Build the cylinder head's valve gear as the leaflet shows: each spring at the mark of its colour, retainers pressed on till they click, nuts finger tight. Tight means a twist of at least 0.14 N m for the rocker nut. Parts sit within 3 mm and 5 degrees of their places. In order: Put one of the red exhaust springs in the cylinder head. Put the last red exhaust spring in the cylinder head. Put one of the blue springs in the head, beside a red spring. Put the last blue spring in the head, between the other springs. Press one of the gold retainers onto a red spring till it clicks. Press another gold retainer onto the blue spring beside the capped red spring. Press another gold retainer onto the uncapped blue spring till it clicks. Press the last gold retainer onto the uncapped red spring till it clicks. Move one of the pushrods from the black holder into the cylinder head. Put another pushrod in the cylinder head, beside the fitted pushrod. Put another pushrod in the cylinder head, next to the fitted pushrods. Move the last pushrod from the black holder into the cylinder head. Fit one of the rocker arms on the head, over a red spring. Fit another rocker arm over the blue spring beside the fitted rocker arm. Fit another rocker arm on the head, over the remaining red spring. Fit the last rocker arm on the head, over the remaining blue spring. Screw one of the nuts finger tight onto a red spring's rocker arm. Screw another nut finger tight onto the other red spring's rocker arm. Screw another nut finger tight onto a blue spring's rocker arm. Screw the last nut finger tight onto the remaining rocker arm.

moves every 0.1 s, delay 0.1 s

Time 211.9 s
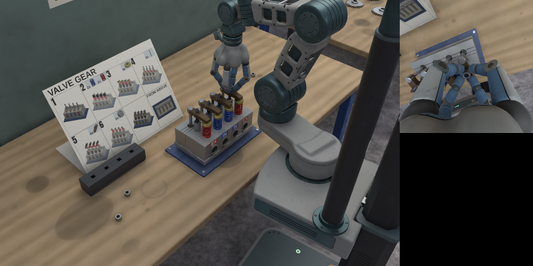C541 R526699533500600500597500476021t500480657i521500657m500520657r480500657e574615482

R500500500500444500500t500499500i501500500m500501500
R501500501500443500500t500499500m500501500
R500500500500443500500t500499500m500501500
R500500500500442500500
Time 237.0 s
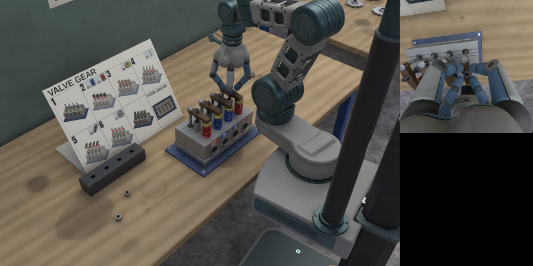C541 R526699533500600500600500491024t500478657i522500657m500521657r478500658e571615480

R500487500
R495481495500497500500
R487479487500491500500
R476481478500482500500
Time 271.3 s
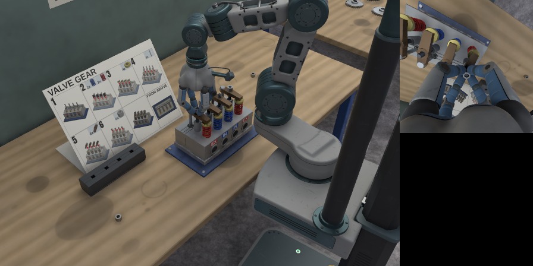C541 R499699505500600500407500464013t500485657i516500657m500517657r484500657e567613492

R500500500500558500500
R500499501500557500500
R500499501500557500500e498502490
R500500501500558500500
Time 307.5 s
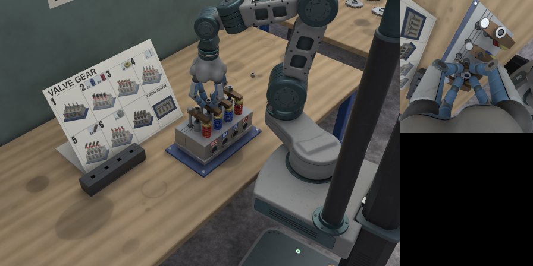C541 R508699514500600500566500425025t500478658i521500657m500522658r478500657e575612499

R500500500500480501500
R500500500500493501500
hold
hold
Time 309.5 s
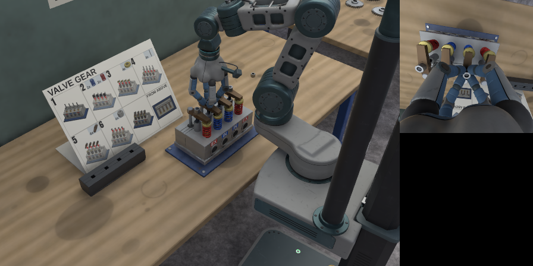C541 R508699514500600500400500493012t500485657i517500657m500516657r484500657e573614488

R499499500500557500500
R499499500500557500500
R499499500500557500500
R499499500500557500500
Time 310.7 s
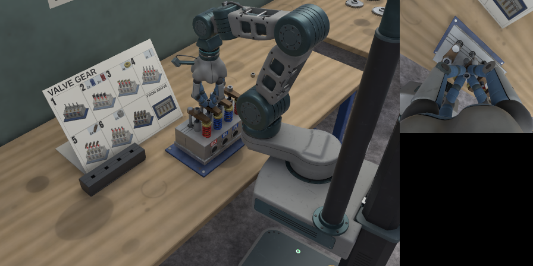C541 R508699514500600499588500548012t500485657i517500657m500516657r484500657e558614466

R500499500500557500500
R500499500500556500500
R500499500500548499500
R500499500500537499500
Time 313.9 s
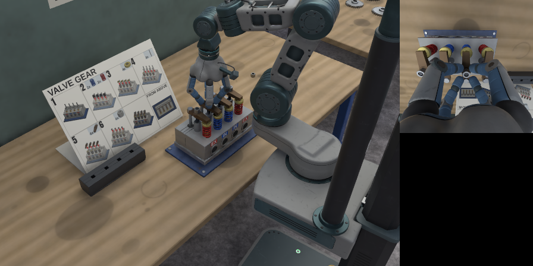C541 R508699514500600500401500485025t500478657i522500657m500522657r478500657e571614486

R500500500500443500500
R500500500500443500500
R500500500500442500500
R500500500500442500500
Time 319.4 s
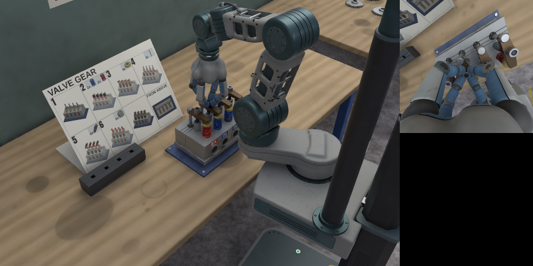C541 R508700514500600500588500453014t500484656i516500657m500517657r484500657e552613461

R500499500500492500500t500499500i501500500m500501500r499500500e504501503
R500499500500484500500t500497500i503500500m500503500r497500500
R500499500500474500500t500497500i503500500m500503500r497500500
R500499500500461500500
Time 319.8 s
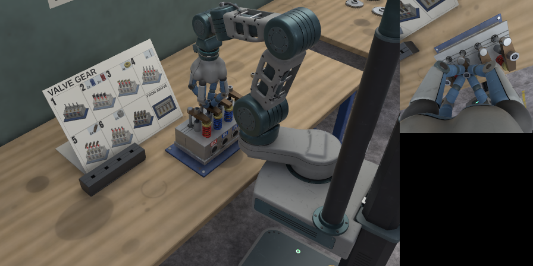C541 R508699514500600500594500465018t500482657i518500657m500519657r483500657e553614462

R501500500500451500500r498500500
R501500501500447500500t500499500i502500500r498500500
R500500500500446500500t500498500i502500500m500501500r498500500
R500500500500446500500r498500500
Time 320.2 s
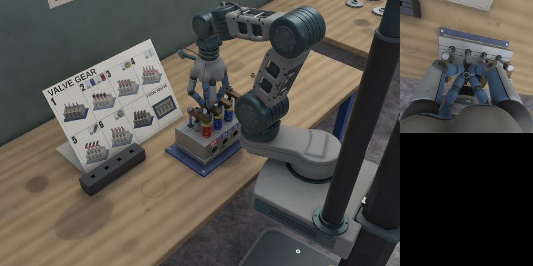C541 R508699514500600500595500532022t500480657i520500657m500521657r480500657e557614465

R500500500500446500500e513501515
R500500500500446500500i501500500
R500499501500446500500t500499500
R500499500499447500500t500500501
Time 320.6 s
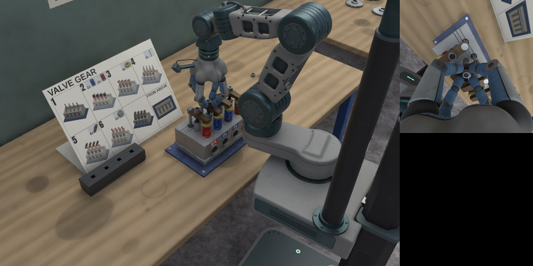C541 R508699514500600500541500591024t500478657i521500657m500522657r479500657e562615470

R500500500499447500500
R500500500500446500500
R500500500500446500500
R500500500500446500500
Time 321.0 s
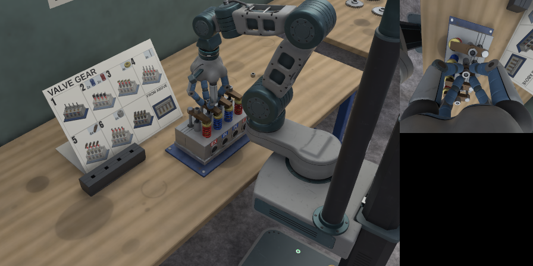C541 R508699514500600500462500593025t500478658i522500657m500522657r478500657e567615477

R500500500500448500500
R500500500500455500500
R500500500500465500500
R500500500500481500500
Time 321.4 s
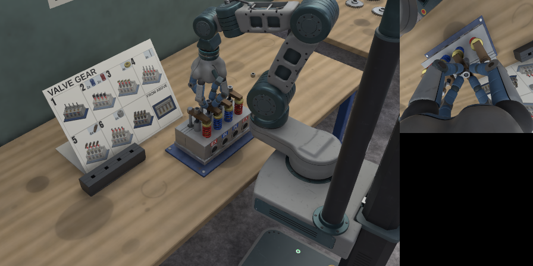C541 R508699514500600500409500541024t500478658i522500657m500522657r478500657e570614483

R500500500500494500500
hold
hold
R500500501500503500500t500505499i495500500m500496500r504500500
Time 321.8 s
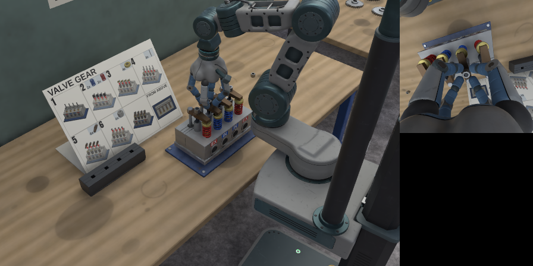C541 R508699514500600500403500525024t500478658i522500657m500522657r478500657e571614484

R500500500500507500500t500505499
R500500500500515500500t500505500m500496500
R500500500500525500500t500499500i495500500m500496500r504500500
R500500500500536500500i495500500m500495500r504500500
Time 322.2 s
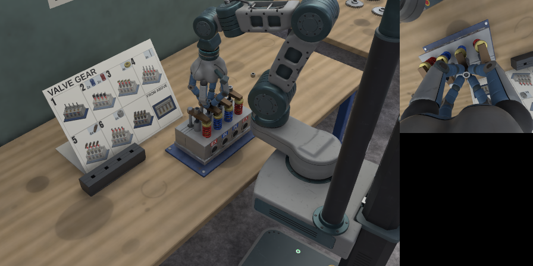C541 R508699514500600500407500536018t500482657i518500657m500519657r482500657e570614483

R500500500500545500500i500500499m500500501
R500500500500549500500t500504499i496500497m500497498r503500498
R500500500500550500500t500508497i491500494m500492495r508500495
R500500500500550500500t500510496i485500493m500487493r513500493
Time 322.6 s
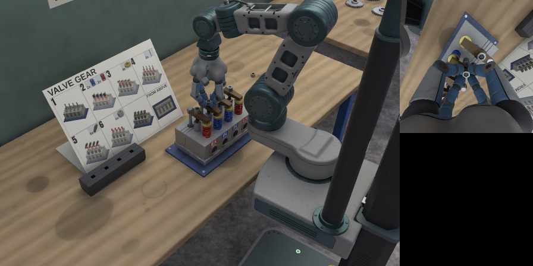C541 R508699514500600500446500584017t500481657i518500658m500517658r483500658e567615478

R500500500500549500500r513500493
R500499500500543500500m500488494
R500499500500536500500
R500499500500527500500
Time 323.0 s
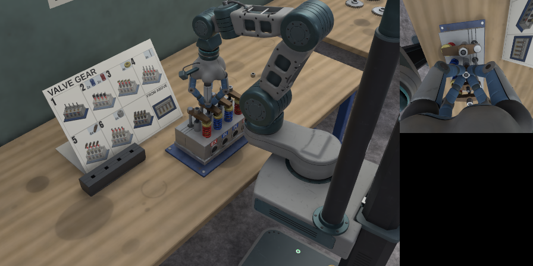C541 R508699514500600500514500599013t500484657i516500657m500516657r484500657e563615472

R500499500500518500500e499501498
R500499500500509500500
R500499500500503500500
hold
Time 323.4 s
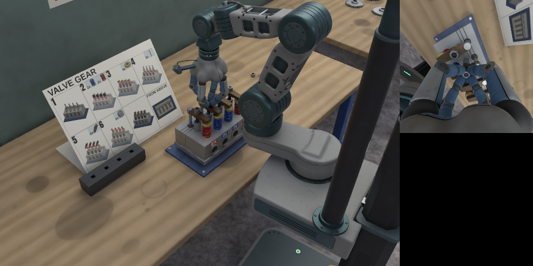C541 R508699514500600499543500590013t500484657i516500657m500516657r484500657e562615471

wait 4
R500498499
hold
hold
R500499500500502500500t500510495i483501491m499485492r515501492
R500499500500504500500t500516491i474501483m499476485r525501485
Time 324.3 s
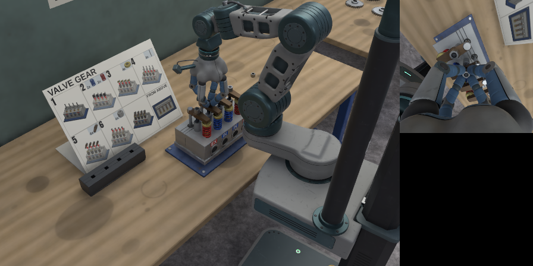C541 R508699514500600500543500590013t500484657i516500657m500516657r484500657e562615470

R500498500500507500500t500520488i469501479m499471481r529501481
R500498500500509500500m499471481
R500498500500513500500m499471481
R500498500501516500500m499471481r529501481
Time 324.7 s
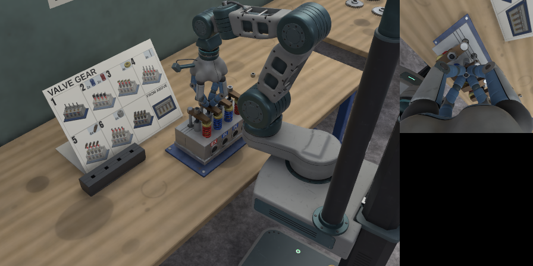C541 R508699514500600499556500583012t500485656i515500657m500515657r484500656e561615469

R500498500501517500500i470501479m499471481r529501480
R500498500500517500500
R500498500500517500500
R500498500500517500500
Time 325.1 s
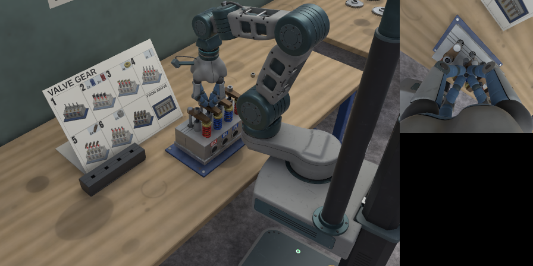C541 R508699514500600500575500566012t500485656i515500657m500515657r484500656e559615467

R500498500500517500500
R500498500500517500500
R500498499500517500500
R500498499500517500500i470501479m499472481r529501481
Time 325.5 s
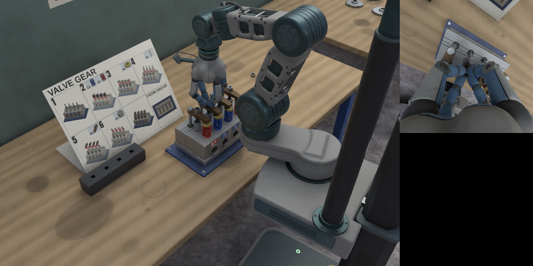C541 R508699514500600500590500544011t500485656i515500657m500515657r484500656e558614466

R500498500500517500500i470501479m499472481r529501481
R500498500500518500500i470501479m499472481r529501481
R500498500500518500500i470501479m499472481r529501481
R500498500500517500500i469501479m499472481r529501481
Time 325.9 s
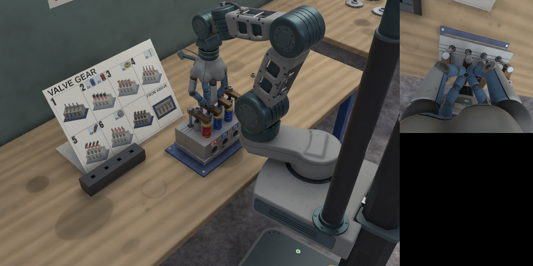C541 R508699514500600500597500522011t500485656i515500657m500515656r484500656e556614465

R500498499500517500500i469501479m499472481r529501481
R500498500500517500500i469501479m499472481r529501481
R500498500500513500500i469501479m498472481r529502481
R500498499501508500500i469502478m498472481r529502481
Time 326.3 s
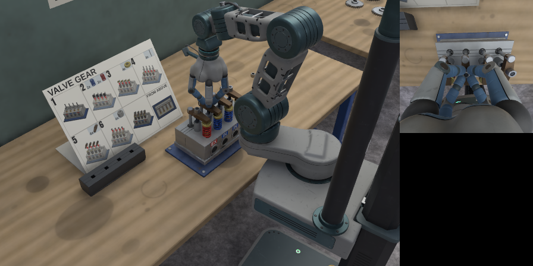C541 R508699514500600500600500498011t500485656i515500657m500515656r484500657e555614463

R500498499501506500500i469502479m498472482r529502481
R500498500500506500500i469502479m498472482r529502481
R500500500500499500500i469502479m498472482r529502481
Ri469502479m498472482r529502481
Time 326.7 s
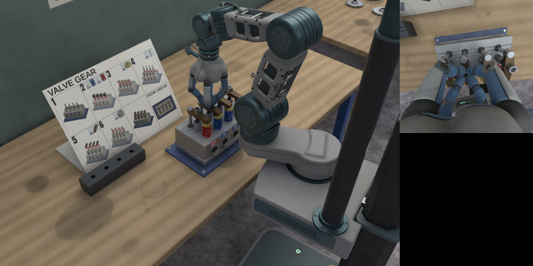C541 R508699514500600500600500491011t500485656i515500657m500515656r484500657e554614463

Rt500518490i469502479m498472482r529502481
Ri469502479m498472482r529502481
Ri469502479m498472482r529502481
Rt500514493i476502485m498479487r523502487
R500498500t500505498i491501496m499492496r508501496
Rt500499500i501500500m500501500r499500500
R500498500t500497500i503500500m500503500r497500500
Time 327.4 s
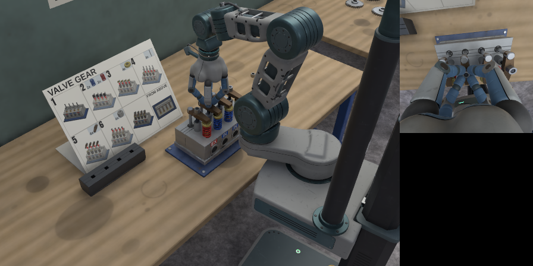C541 R508699514500600500600500494012t500484656i516500657m500516657r483500657e555614463

Rt500497499i503500499m500503499r497500499
Ri502500499m500502499r498500499
Rm500501500
Rt500499501i502500501m500502501
Rt500498502i502500501m500503501r499500501
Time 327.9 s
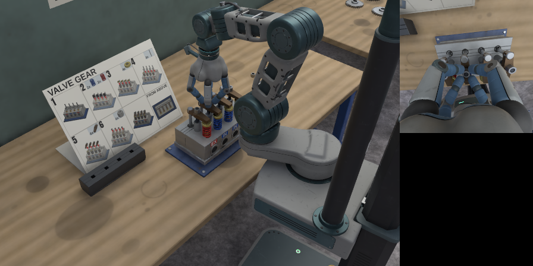C541 R508699514500600501600500493021t500480656i520500657m500520657r480500657e555614463

Rt500498502r499500501
Rt500498501i502500500
Rr499500500
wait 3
R500492500
R501484502499499500500
R505482510499495500500
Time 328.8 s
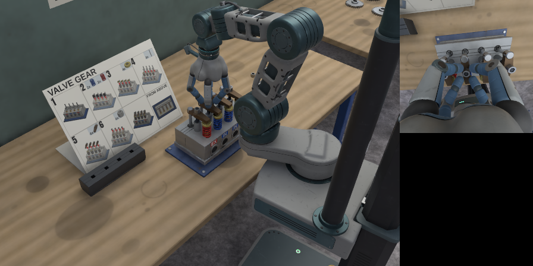C541 R508697514500600501600500493024t500478658i522500657m500522657r478500657e555614462

R510484521500489500500
R516490534500481500500
R521496544500475500500
R523502549500470500500
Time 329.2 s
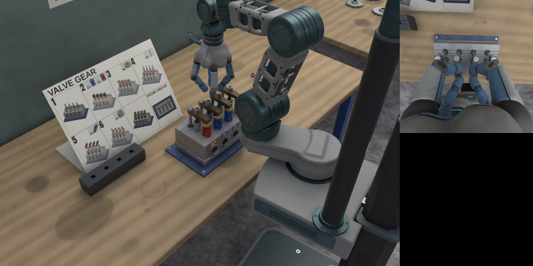C541 R512691523500600500599500510024t500478658i522500657m500522657r478500657e555614466

R523506549500466500500
R522509546500464500500
R521510544500463500500
R520510542501462500500
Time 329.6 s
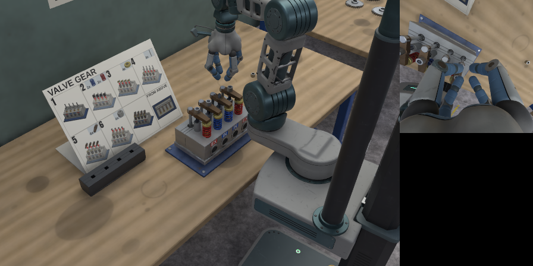C541 R522693544500600499583500556024t500478658i522500657m500522657r478500657e555612482

R519511540501463500500
R518512539501463500500
R518513538501463501500
R518514537500463501500
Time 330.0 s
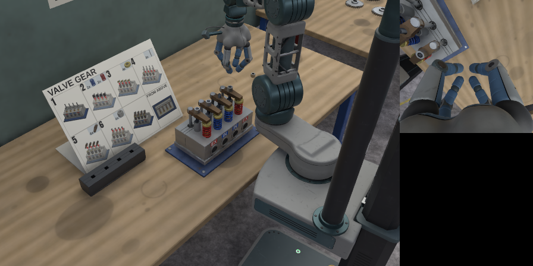C541 R530698562500600500540500592024t500478658i522500657m500522657r478500657e557612498

R518514537500463500500
R518514538501463500500
R518515539501463500500
R519516539501463500500
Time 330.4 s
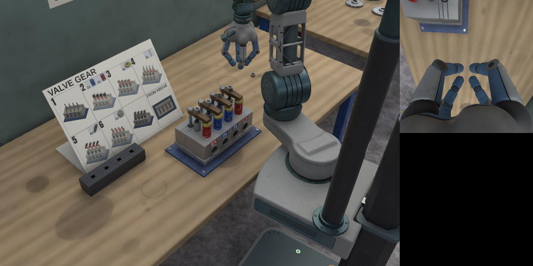C541 R538704578500600499485501599024t500478658i522500657m500522657r478500657e559613515

R519517540501463501500
R520519541501463501500
R521521543501464500500
R520522543501467500500
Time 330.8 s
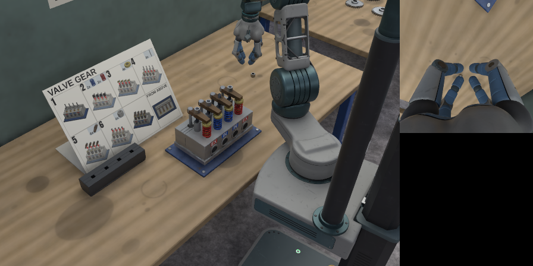C541 R546712596500600499435500576024t500478658i522500657m500522657r478500657e563619532

R518523539501472500500
R515523531501478500500
R510521523501484500500
R506517514501490500500
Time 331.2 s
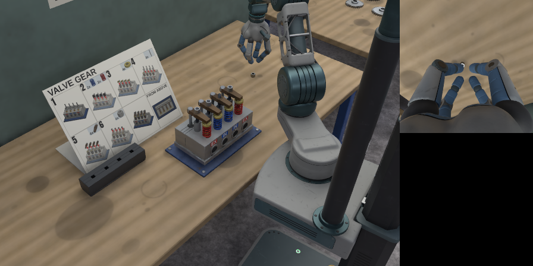C541 R554722612500600499409500542024t500478658i522500657m500522657r478500657e567628548

R503512506501494500500
R501506502
hold
hold
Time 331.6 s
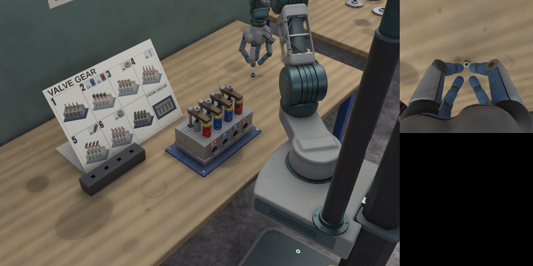C541 R556727616500600500405500532024t500478658i522500657m500522657r478500657e568632552

hold
R499507500
R499515500
R500521500
R500524500
